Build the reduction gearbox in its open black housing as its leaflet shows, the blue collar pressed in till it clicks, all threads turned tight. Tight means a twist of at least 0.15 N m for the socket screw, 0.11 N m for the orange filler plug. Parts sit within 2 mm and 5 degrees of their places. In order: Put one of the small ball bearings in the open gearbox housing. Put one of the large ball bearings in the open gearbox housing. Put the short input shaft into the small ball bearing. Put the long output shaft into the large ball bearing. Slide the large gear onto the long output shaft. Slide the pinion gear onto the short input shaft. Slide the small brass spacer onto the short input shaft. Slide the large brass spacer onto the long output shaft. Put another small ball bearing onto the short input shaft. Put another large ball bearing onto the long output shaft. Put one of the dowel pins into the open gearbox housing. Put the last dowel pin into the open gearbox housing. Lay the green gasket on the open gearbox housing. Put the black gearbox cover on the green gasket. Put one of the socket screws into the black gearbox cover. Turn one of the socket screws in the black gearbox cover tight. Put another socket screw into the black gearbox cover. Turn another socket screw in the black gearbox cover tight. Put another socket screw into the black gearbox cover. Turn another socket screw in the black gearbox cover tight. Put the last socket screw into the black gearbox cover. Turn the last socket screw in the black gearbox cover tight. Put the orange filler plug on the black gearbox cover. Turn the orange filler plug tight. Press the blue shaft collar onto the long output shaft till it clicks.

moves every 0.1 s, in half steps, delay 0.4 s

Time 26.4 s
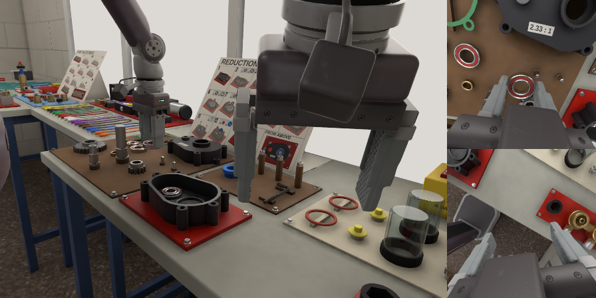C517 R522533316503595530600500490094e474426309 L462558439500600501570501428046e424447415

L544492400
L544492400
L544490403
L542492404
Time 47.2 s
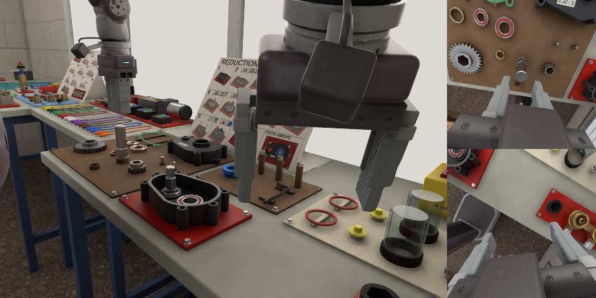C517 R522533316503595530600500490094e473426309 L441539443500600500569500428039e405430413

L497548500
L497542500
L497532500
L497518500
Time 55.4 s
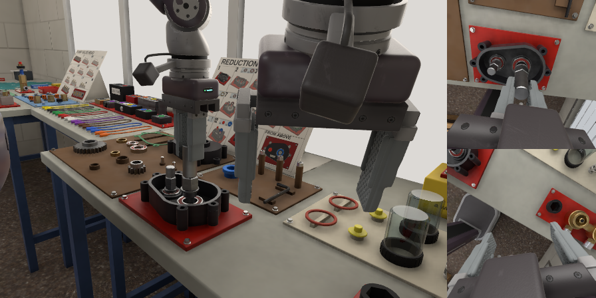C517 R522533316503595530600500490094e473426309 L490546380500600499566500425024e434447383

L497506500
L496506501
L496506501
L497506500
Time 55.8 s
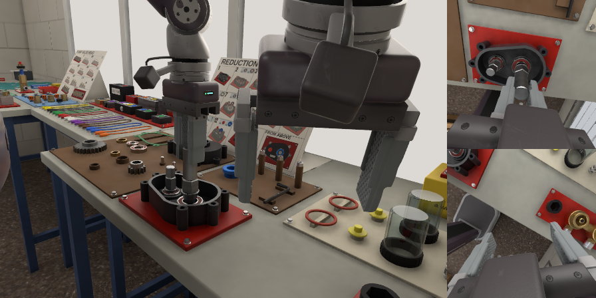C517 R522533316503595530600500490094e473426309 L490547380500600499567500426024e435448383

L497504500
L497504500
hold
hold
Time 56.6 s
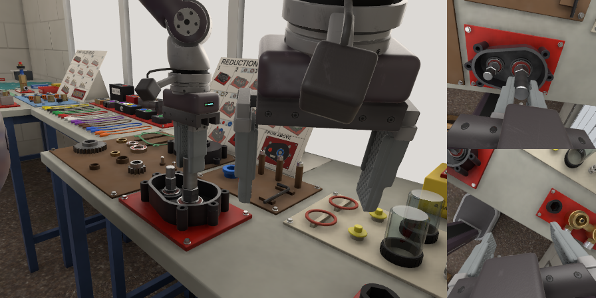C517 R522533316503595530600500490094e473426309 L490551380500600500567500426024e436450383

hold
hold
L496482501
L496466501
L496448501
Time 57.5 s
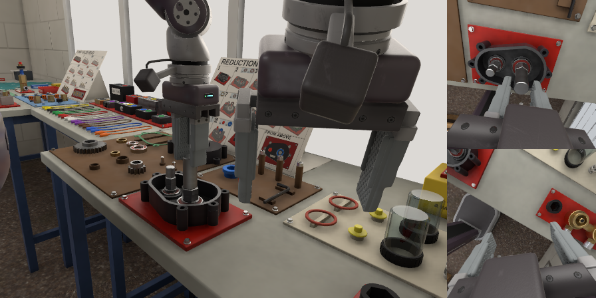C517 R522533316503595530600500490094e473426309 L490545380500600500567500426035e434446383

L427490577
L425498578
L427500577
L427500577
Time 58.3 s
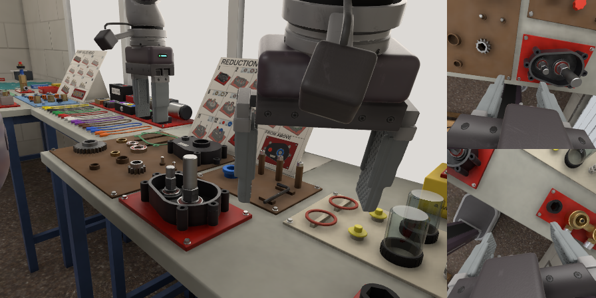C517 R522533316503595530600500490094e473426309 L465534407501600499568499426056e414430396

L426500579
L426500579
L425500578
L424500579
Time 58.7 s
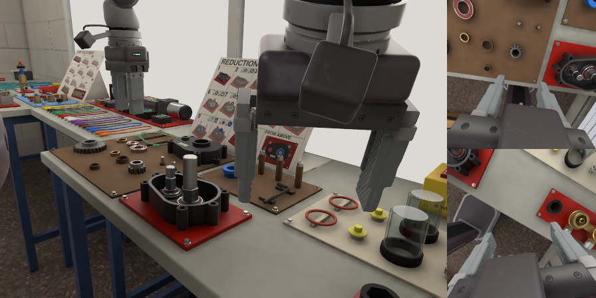C517 R522533316503595530600500490094e474426309 L450534424501600499568499427056e406427403

L425500580504498502500
L426500579
L425502578
L425504578
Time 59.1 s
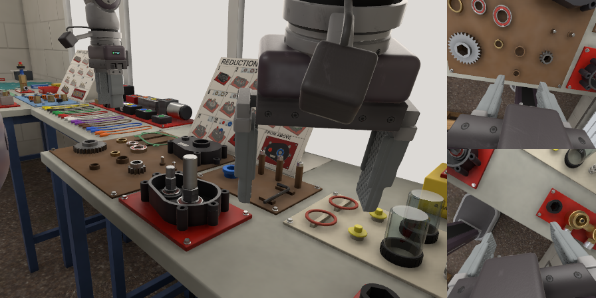C517 R522533316503595530600500490094e474426309 L434534441501600498568498427056e398426410

L428514575
L446544558
L467572536
L483580517501498502500
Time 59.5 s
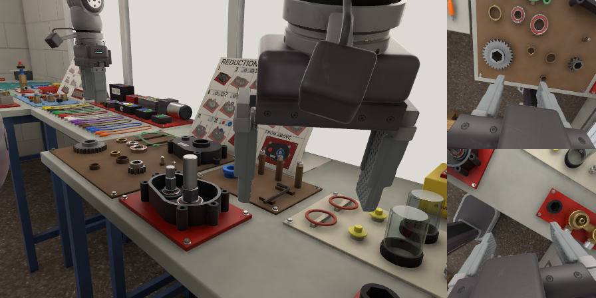C517 R522533316503595530600500490094e474426309 L418535458501600499569499428056e392427418

L493574505
L497556500
L499538498
L497518500
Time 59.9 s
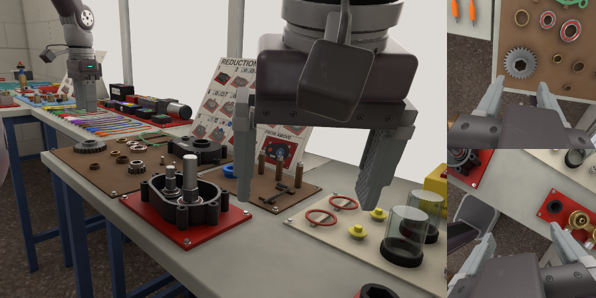C517 R522533316503595530600500490094e473426309 L410548467500600499569499428056e392435430

hold
hold
hold
L500512500
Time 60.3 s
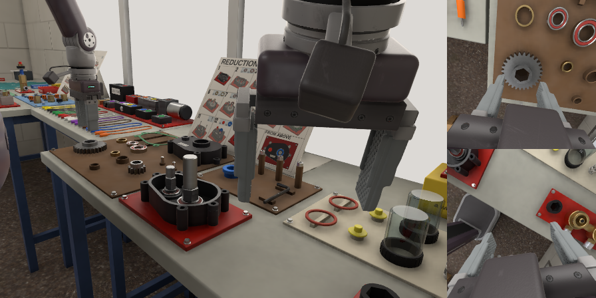C517 R522533316503595530600500490094e473426309 L410557467500600499570500428056e394440434

L502524499
L500534497
L499538498502500499500
L500534500
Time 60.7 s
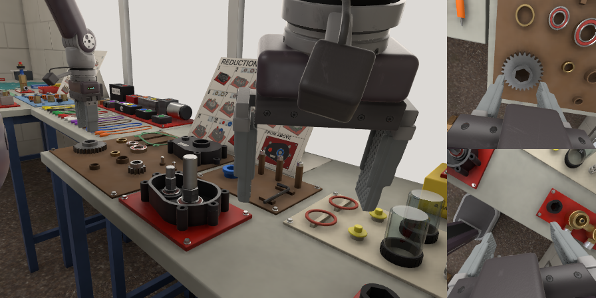C517 R522533316503595530600500490094e473426309 L410558467500600500570500428056e394441435

L499526498
L497512500
L497502500
hold
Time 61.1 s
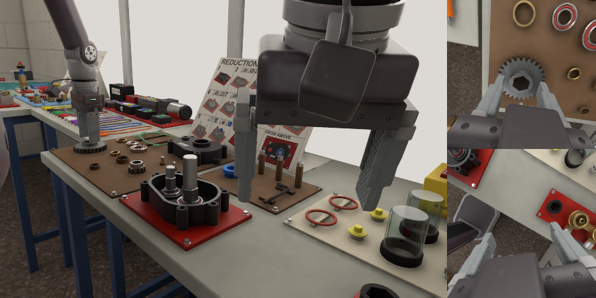C517 R522533316503595530600500490094e473426309 L411566467500600500570500428056e396447438

hold
L499498498500500500460
L499498498500500500460
L497498500500500500460
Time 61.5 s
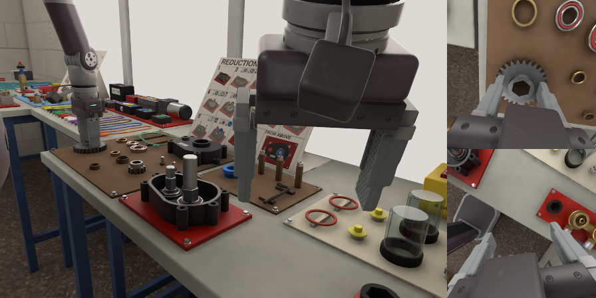C517 R522533316503595530600500490094e473426309 L411568467500600500570500428056e397448439

L497498500500500500490
L497498500500500500490
L500498500500500500490
hold
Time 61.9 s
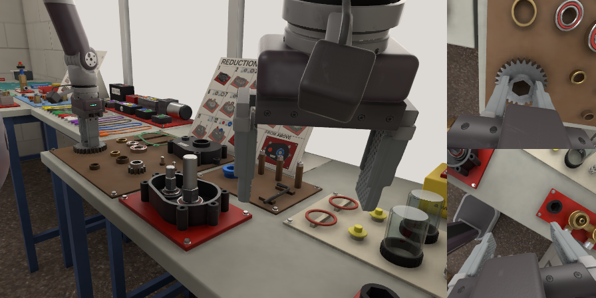C517 R522533316503595530600500490094e473426309 L411568467500600500570500428042e397448439

hold
L497498500
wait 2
L499488498
L500478497
L507464493
L515454480
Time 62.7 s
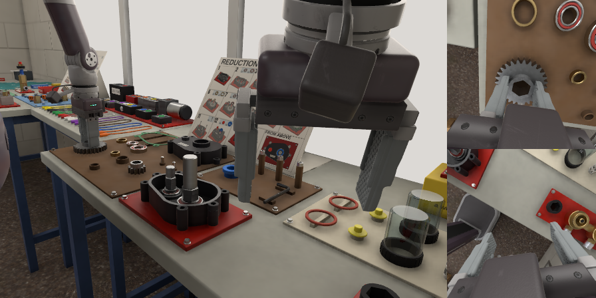C517 R522533316503595530600500490094e473426309 L411568467500600500570500428042e397448439

L531456464
L543466450
L555470436
L564472428499498498500
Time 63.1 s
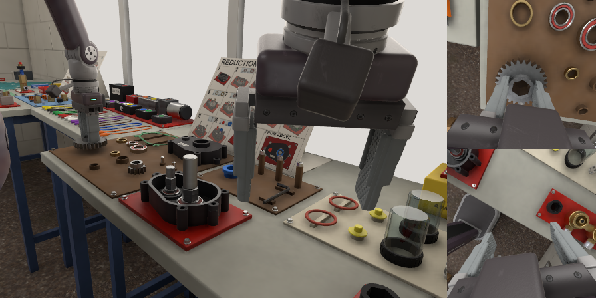C517 R522532317503595530600500490094e473426309 L412562465500600500570500428042e396443435

L566474424
L566474424
L566472424
L568472423
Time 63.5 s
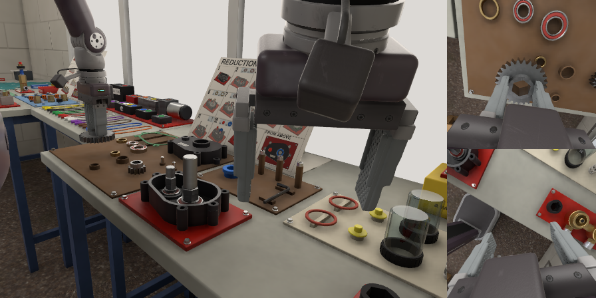C517 R522533316503595530600500490094e473426309 L424555452500600501570501429042e402438424

L568472423
L569472424499498498500
L569474424
L568474423
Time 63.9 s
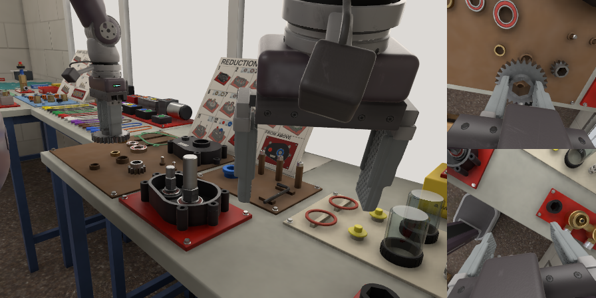C517 R522533316503595530600500490094e473426309 L439550435499600501570501429042e409434413

L566472424
L569472424
L569472424
L568472423499498498500
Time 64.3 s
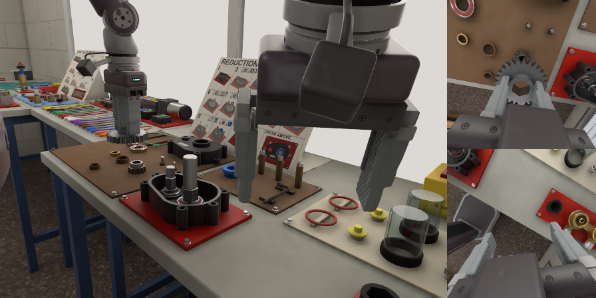C517 R522533316503595530600500490094e473426309 L455545419499600501571501430042e414433403

L566472424
L567472425
L564474428
L559480434
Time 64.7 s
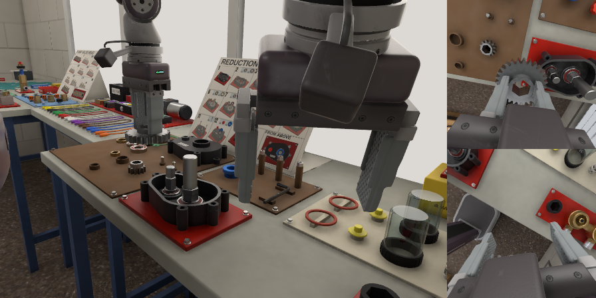C517 R522533316503595530600500490094e473426309 L470540402499600501571501430042e420435394

L551492444
L539504455499498498500
L523516474
L507520490
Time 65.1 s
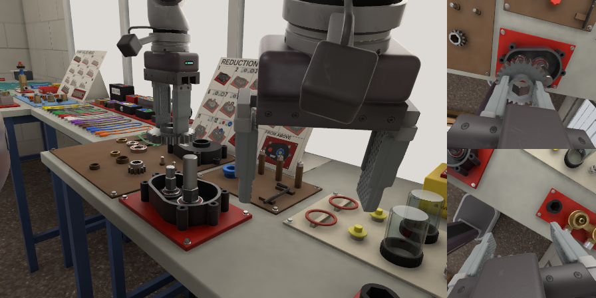C517 R522533316503595530600500490094e473426309 L484536387499600501571501430042e427439386

L499512498
hold
hold
hold
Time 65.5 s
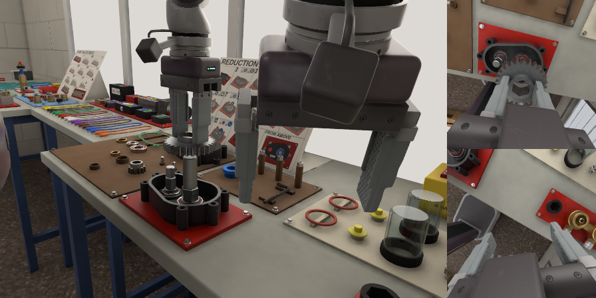C517 R522533316503595530600500490094e473426309 L490539380499600500572501431042e432444383

L497496500
L497502500
L497506500
L497504500
L496504501
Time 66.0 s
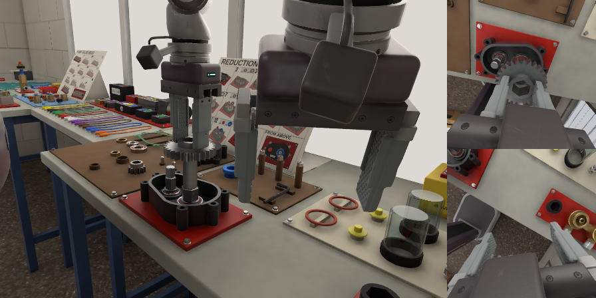C517 R522533316503595530600500490094e473426309 L490540380500600500572500431042e432445383

L496506501
L497506500
L497506500
L497506500
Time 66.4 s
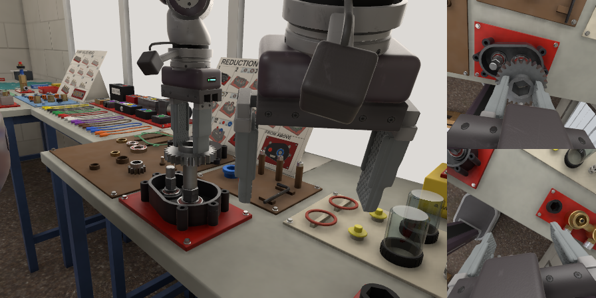C517 R522533316503595530600500490094e473426309 L490542380500600500572500431042e433446383

L496506501
L496504501
L496504501
L497504500
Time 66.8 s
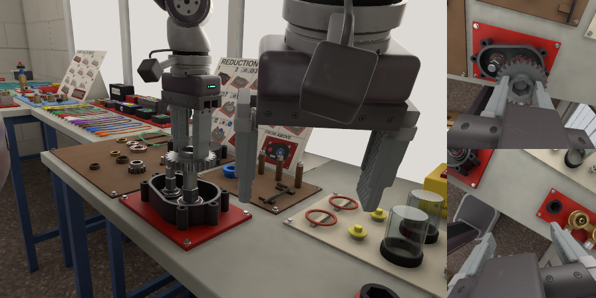C517 R522533316503595530600500490094e473426309 L490545380500600500572500431042e434447383

L497506500
L497506500
L497504500
L497504500
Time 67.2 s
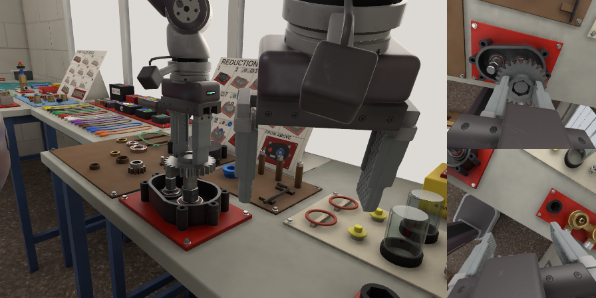C517 R522533316503595530600500490094e473426309 L490547380500600500572500431042e434448383

L497506500
L497506500
L498504501
L497504502
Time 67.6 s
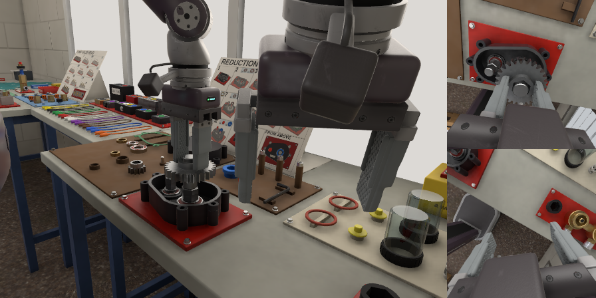C517 R522533316503595530600500490094e473426309 L490550380500600500572500431042e435450383

L496506501
L494506499
L497506500
L497506500
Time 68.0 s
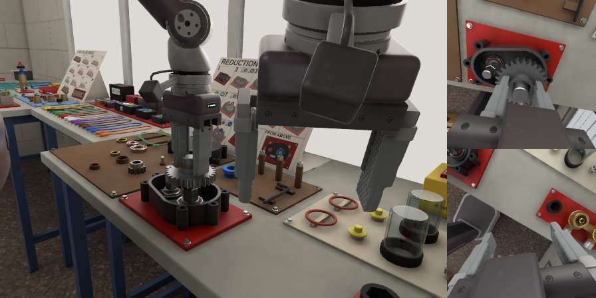C517 R522533316503595530600500490094e473426309 L491552380500600500572500431042e436451383

L497504500
L497504500
L497504500
L497506500
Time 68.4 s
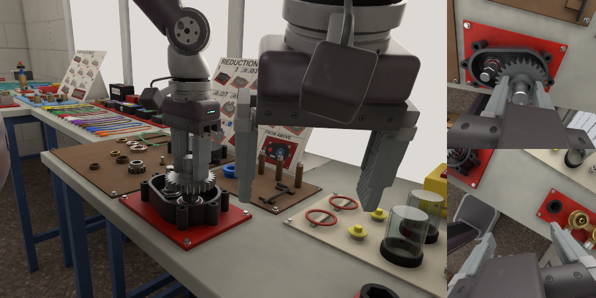C517 R522533316503595530600500490094e473426309 L490555380500600500572500431042e437452383

L497508500
L497506500
L497504500
L497504500
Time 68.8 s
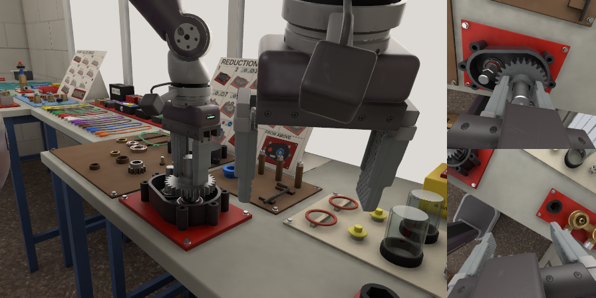C517 R522533316503595530600500490094e473426309 L490557380500600500572500431042e438454383

L497504500
L497506500
L497506500
L497502500
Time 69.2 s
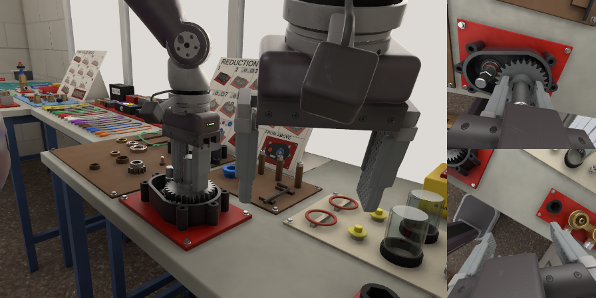C517 R522533316503595530600500490094e473426309 L490559380500600500572500431042e438455383

hold
hold
L497498500499500498510
L497498500499500498508
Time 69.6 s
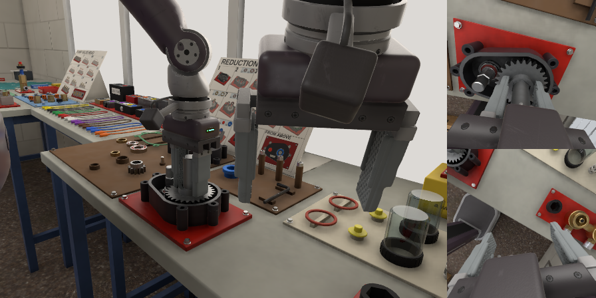C517 R522533316503595530600500490094e473426309 L490561380500600500572500431042e439457383

L497498500
hold
hold
hold
L496484501
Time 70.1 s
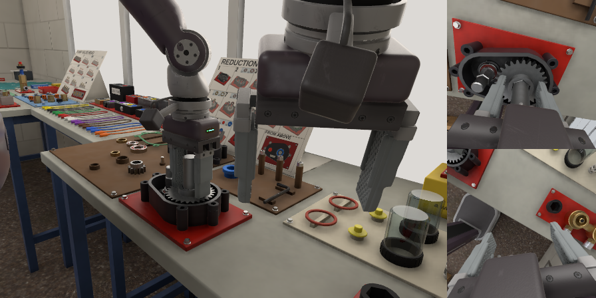C517 R522533316503595530600500490094e473426309 L490561380500600500572500431050e439456383

L496468501
L497448500
L497432500
L497414502
L491408509501502502500
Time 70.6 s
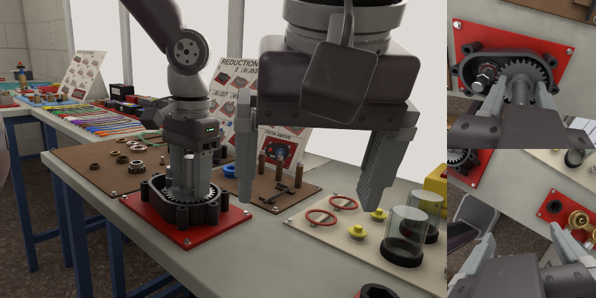C517 R522533316503595530600500490094e473426309 L490559380500600500572500431050e438454383

L473424531501504502500
L453452558498504501493
L438474576498504501500
L434490584501504502500
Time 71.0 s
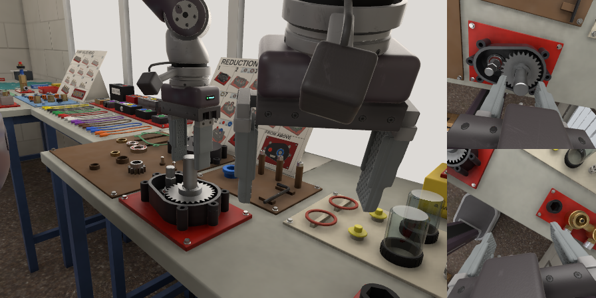C517 R522533316503595530600500490094e473426309 L490543380501600500572499431050e432444383

L434498584501504502500
L435500581501504502500
L433500582501506502500
L434502584
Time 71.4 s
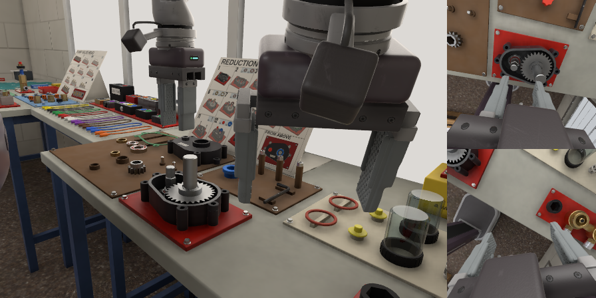C517 R522533316503595530600500490094e473426309 L480534393501600499570499428043e422435391

L433506585501504502500
L436516580503504500500
L453544558503504500500
L470572534501504502500
